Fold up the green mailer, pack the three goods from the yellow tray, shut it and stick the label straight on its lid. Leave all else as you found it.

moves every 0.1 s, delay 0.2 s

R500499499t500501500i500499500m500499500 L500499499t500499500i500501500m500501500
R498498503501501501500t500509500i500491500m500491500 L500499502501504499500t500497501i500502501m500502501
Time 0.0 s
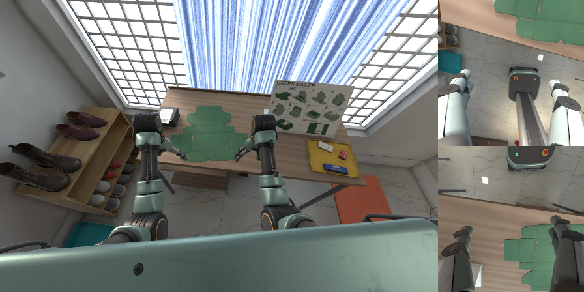C557 R535666347500600500400500493126t500425646i512574647m488574647e541624269 L440656340500600500600500507126t500575645i512426647m488426647e446624265 E496557

R495497510502504503500t500512500i500488500m500488500 L500498507503509498500t500493503i500506502m500506502
R491494521503508507500t500511499i500489499m500489499 L499496515505517497500t500497501i500502501m500502501
R486491532505511510500t500508499i500490499m500490499 L498494523508527495500t500494502i500505502m500505502
R484488538505514513500t500506500i500489500m500489500 L497492529511533494500t500491502i500507502m500507502
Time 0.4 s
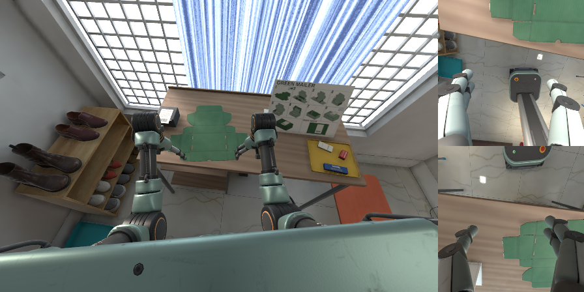C557 R534665351497600502400497497111t500435646i512563647m488563647e541624271 L440656342502600502600498497124t500571647i512429648m488429648e446624266 E496557

R482484541505516515500t500506500i500488500m500488500 L496490530513535494500
R483480541504517516500t500506500i500488500m500488500 L496486531514536494500
R483477541503518517500t500507500i500495500m500495500 L495483530516537494500t500510496i500493497m500493497
R485474540502519518500t500508500i500495500m500495500 L494480529518535495500
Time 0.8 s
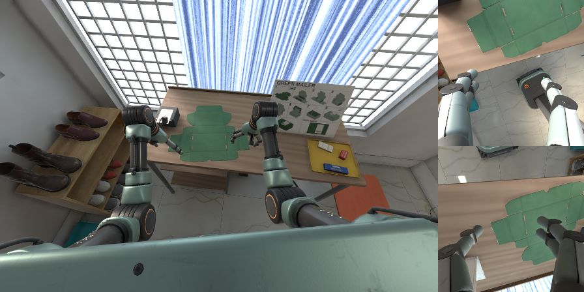C557 R526660367479597511404477517089t500444646i512550647m488550647e545620281 L439652355515598514586494450110t500562649i512436650m488436650e437622270 E496557

R487471538501519518500t500509500i500496500m500496500 L493478528519534496500t500509497
R489468537500518518500t500498500i500498500m500498500 L492474529521533498500
R490467535499518519500t500504500i500493500m500493500 L491471528523531498500
R492465534498518520500t500502500i500499500m500499500 L489467526524530498500
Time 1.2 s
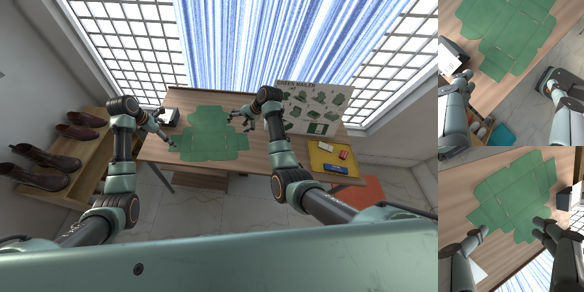C557 R520648385459589521422454542073t500453646i512543647m488543647e549613293 L437644369532591527550508413126t500573646i512429647m488429647e426618277 E496557

R494462533497518520500t500505500 L486463525526529499500
R496462530496517519500t500503500i500499500m500499500 L485461524527526500500
R498463527496516519500i500501500m500501500 L485461521527523501500
R500469521496513515500 L487467516522517501500
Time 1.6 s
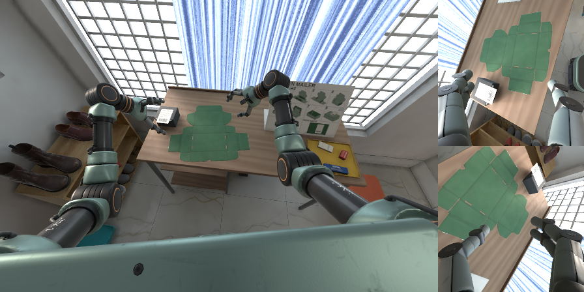C557 R516633401442576531451438561069t500455646i512541647m488541647e553605303 L433629381549577540510541409126t500573645i512428647m488428647e415612282 E496557

R501477515497509511500 L490475511517512501500
R500486507499505507500 L495485506510507501500
hold
hold
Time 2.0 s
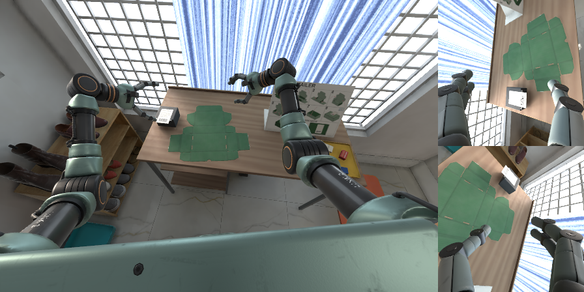C557 R515621409434565538475434571068t500456646i512542647m488542647e556598308 L428617388558565549490565425126t500573645i512428647m488428647e407606285 E496557

hold
R501499499
hold
L501499498
L501498497
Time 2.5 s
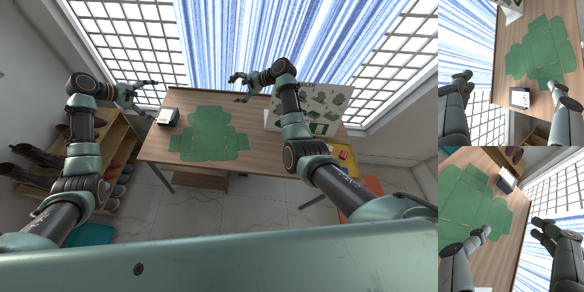C557 R515621410433564538477433571068t500456646i512542647m488542647e556598309 L427616388559564549489566426126t500573645i512428647m488428647e406605285 E496557

hold
hold
hold
L501499499 B501501499
B506508490
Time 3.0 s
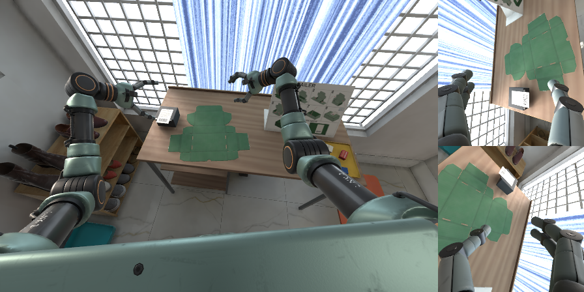C557 R515621410433564538477433571068t500456646i512542647m488542647e556598309 L428616388559565549489566426126t500573645i512428647m488428647e406605285 E496557

B515521476
B525533462
B531540455
B532541453
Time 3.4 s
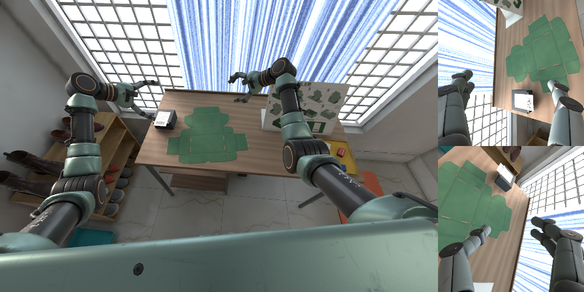C557 R515620411433564539477433571068t500456646i512542647m488542647e555598310 L427615389558565549489567426126t500573645i512428647m488428647e405606284 E496557

B530538456
B522527467
B511514483
hold
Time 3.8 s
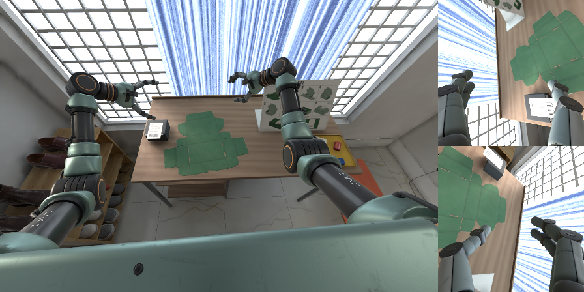C557 R516621410434565538476434571068t500456646i512542647m488542647e559598307 L428617387559564549489566426126t500573645i512428647m488428647e410605282 E496557

L506494494501500500500
hold
hold
hold
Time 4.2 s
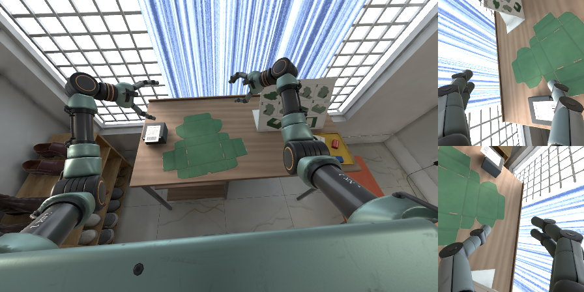C557 R516620409433564539477433571068t500456646i512542647m488542647e556599309 L428615387559564549489567426126t500573645i512428647m488428647e405606285 E496557

hold
hold
hold
R502498496
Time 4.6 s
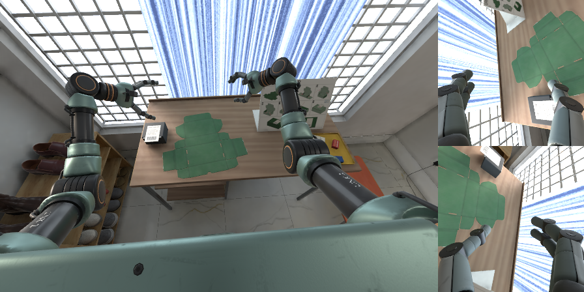C557 R515621410434564538477434571068t500456646i512542647m488542647e557598308 L428616388559564549489566426126t500573645i512428647m488428647e407605284 E496557

hold
E503495
E507485
E511478
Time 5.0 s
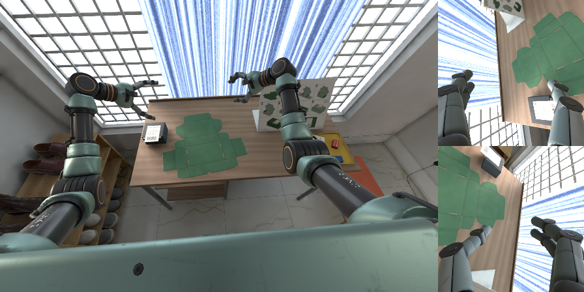C557 R515621410434564538477433571068t500456646i512542647m488542647e556598309 L428616388559564549489566426126t500573645i512428647m488428647e406606285 E496557

E509481
hold
hold
hold
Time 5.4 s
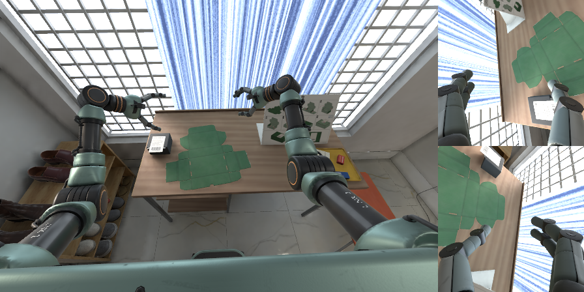C553 R522622408435564541479433572068t500456646i512542647m488542647e559599305 L433617389561564547487566426126t500573645i512428647m488428647e408606287 E498553

hold
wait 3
R500501499 L501501499
R500505499e500504502 L501505499e501505502
R500510499e500510502 L500511499e501511502
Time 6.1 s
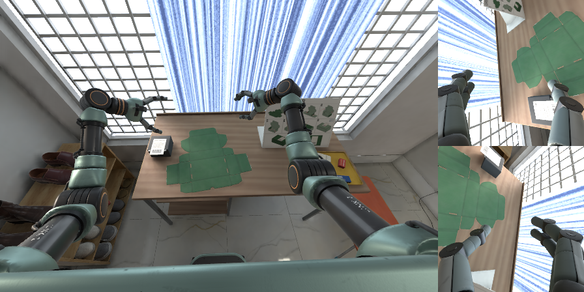C552 R522622407435564541480433572068t500456646i512542647m488542647e559599305 L434617389561564547486566427126t500573645i512428647m488428647e408607287 E498552

R501515498e500515502 L500515499e501516502
R501518499e500517502 L500517499e501518502
R501522499e500519501 L501522498e501521501
R500526498e500520501 L501526498e502522500
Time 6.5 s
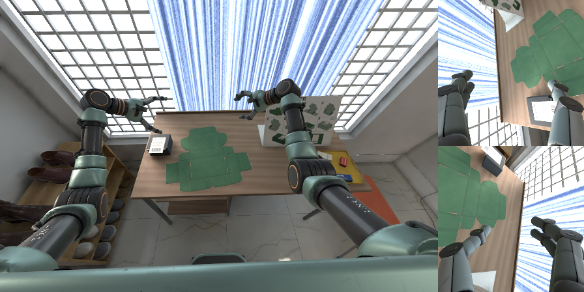C552 R522622408435564541480433572068t500456646i512542647m488542647e559599305 L434617389561564547486566427126t500573645i512428647m488428647e408607287 E498552

R500523498e500519501 L501523499e502520501
R500520498e500518502 L500520499e501519502
R501518499e500518502 L500519499e501519502
R501517499e500518502 L500517499e501519502
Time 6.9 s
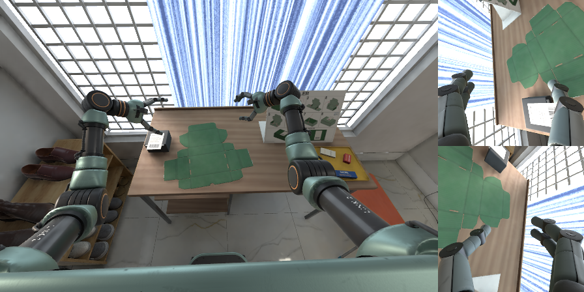C552 R522624407435564541480433572068t500456646i512542647m488542647e559600304 L434619389561564547486566427126t500573645i512428647m488428647e408607287 E498552

R500518499e500518502 L500518499e501519502
R500520498e499519502 L500520498e501520502
R500520498e500519502 L501520498e501520502
R500521498e500519502 L501520499e501520502
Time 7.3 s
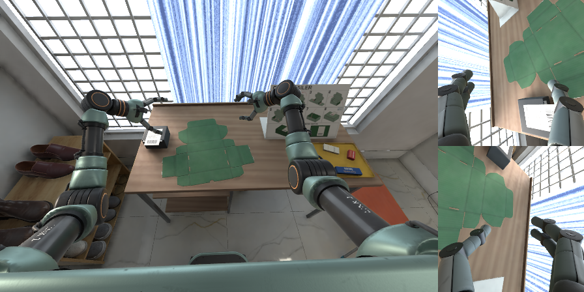C552 R522623408435564541480433572068t500456646i512542647m488542647e559599305 L434618389561564547486566427126t500573645i512428647m488428647e408607287 E498552

R501519499e500518502 L501519499e501519502
R501519499e500518502 L500518499e501519502
R501519499e500518502 L500519499e501520502
R500519498e500519502 L500519499e501520502
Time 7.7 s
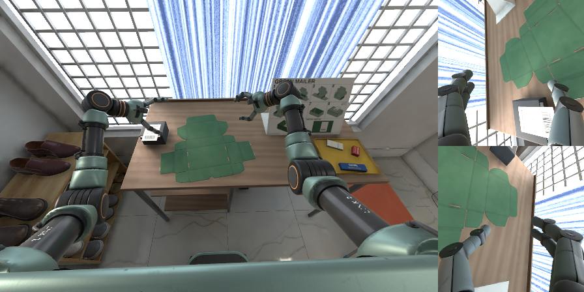C552 R522624408435564541480433572068t500456646i512542647m488542647e559599305 L434619389561564547486566427126t500573645i512428647m488428647e408607287 E498552

R500519498e500519502 L501520499e501520502
R500520499e500519502 L501520499e501520502
R500521499e500519502 L500520498e501521502
R500519499e500519502 L500519499e501520502
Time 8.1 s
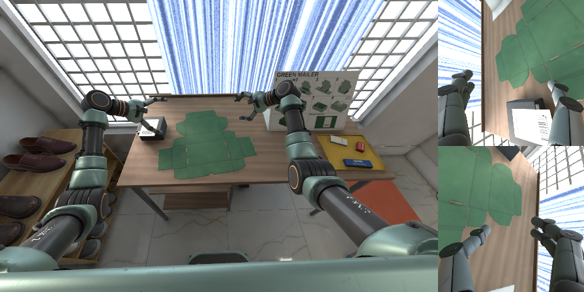C552 R522623408435564541480433572068t500456646i512542647m488542647e559599305 L434619389561564547486566427126t500573645i512428647m488428647e408607287 E498552

R500519498e500519502 L500519499e501520502
R500519499e500519502 L501519499e501520502
R501520499e500519502 L501520499e501520502
R501520499e500519501 L500520499e501520502
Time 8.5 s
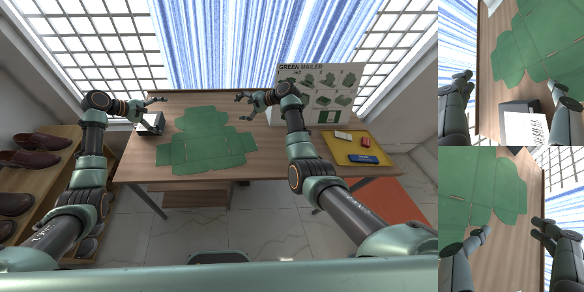C552 R522623408435564541480433572068t500456646i512542647m488542647e559599305 L434618389561564547486566427126t500573645i512428647m488428647e408607287 E498552

R501520498e500519501 L500519499e501520501
R500517498e500518502 L500517499e501519502
R500513499e500517503 L501513498e500518503
R500508499e500511503 L500508499e500512503
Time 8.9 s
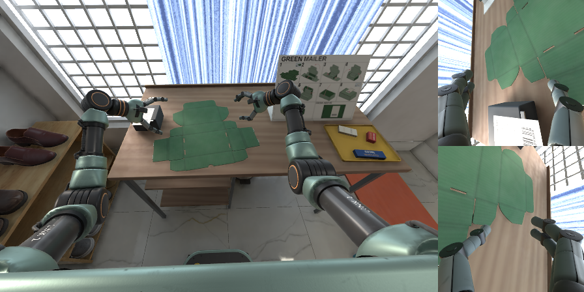C552 R522624408435564541480433572068t500456646i512542647m488542647e559599305 L434618389561564547486566427126t500573645i512428647m488428647e408607287 E498552

R500503499 L500503499
hold
hold
hold
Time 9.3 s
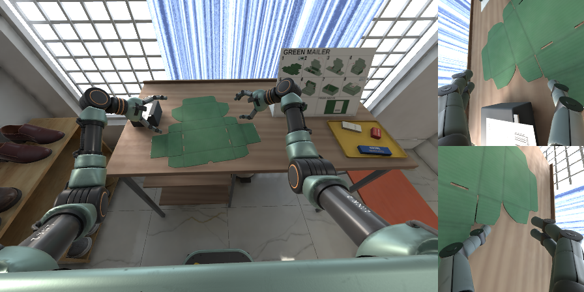C552 R522622408435564541480434572068t500456646i512542647m488542647e559599305 L434616389561564547486567427126t500573645i512428647m488428647e408606288 E498552

hold
R503505499 L502502505
R505510498 L503503511
R506515498500501500500 L505507515500501500500
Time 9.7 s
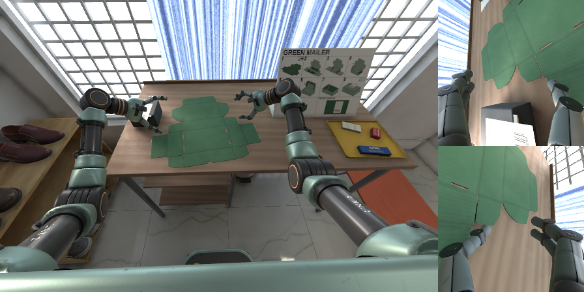C552 R522622408435564541480433572068t500456646i512542647m488542647e559599305 L434617389561564547486566427126t500573645i512428647m488428647e408606288 E498552

R505516498 L505512515
R503512498 L503514509
R501506499 L500512503
R500505499 L500509500
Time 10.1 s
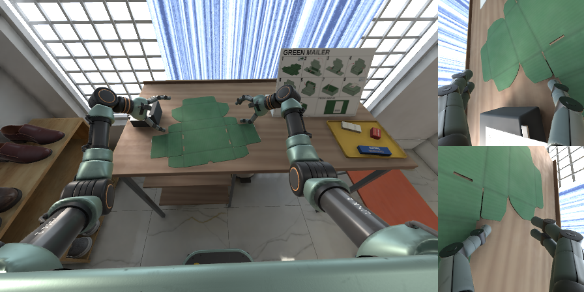C552 R524628407435564542480433572067t500458645i512542647m488542647e560601304 L436621396562564546486566426126t500573645i512428647m488428647e412604292 E498552

L500507500
Rt500495500
Rt500494500 Lt500502499
L501506501
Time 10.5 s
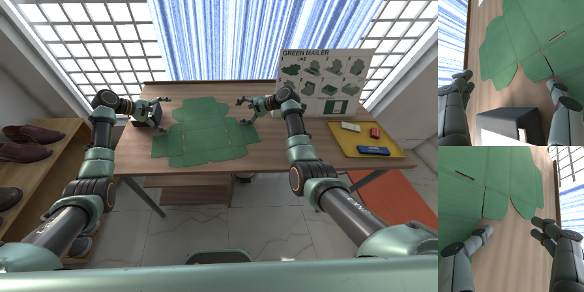C552 R524629408435564542480433572064t500461645i512542647m488542647e560601305 L435623397561565545486566426126t500571646i512428647m488428647e412603294 E498552

Rt500493501 Lt500503499
Rt500492501
R500503499 L501504500t500503499
R499503498t500491500 L501503499t500504499
R499503496 L502503497
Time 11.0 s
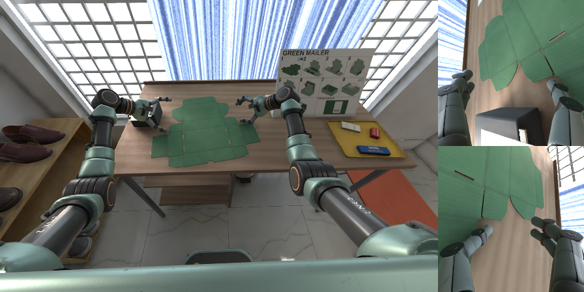C552 R524629408435564542480433572065t500460645i512542647m488542647e560600305 L435623397561565545485565426126t500572646i512428647m488428647e413603295 E498552

R498503493t500491500 L504503494
R499503488t500490501 L505503491
R500503483 L505503488t500505498
R502503475t500489500 L504503483t500506498
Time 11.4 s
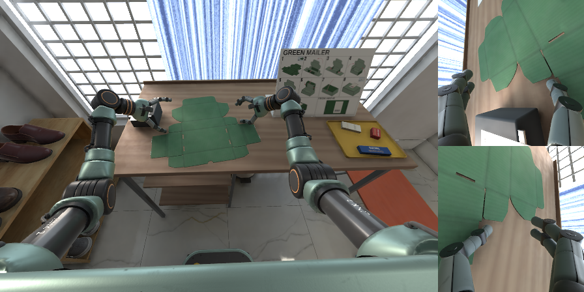C552 R524628406436564542480433572065t500459645i512542647m488542647e560602303 L436623395561565546485566426126t500571646i512428647m488428647e413604293 E498552

R503504469499499500500t500489500 L503503478500501500500t500507497
R504504465 L503503476500502500500t500508497
R504504463499498500500t500489500 L503503475t500509497
R504504462 L503503474500502500500t500509497
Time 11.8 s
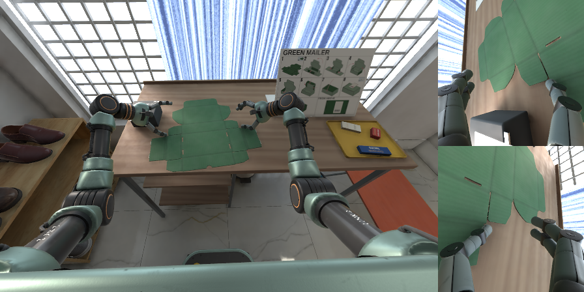C552 R525628396435564542480433572066t500459646i512542647m488542647e561609296 L438623389561565545484566427125t500570646i512428647m488428647e411608287 E498552

R504504462t500488500 L504503474t500510496
R504504462499499500500 L503504474500502499500t500510496
R504504462 L504504474t500510496
R504504463499498500500t500487500 L504504475499502500500t500511496
